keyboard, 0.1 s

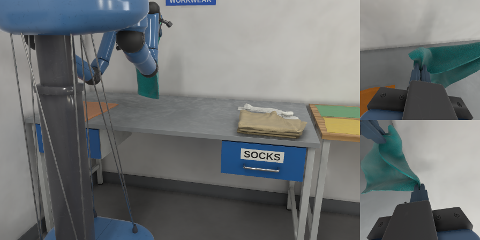R -122 87 1995, 11 60 79, 24 -79 57, 2. L -272 178 2037, 44 64 63, 82 0 -57, 7. Base. Camera 1319, 0 30 96, 100 0 0

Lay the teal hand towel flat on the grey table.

R> x1 L> a1 f1 s1 e1 z33
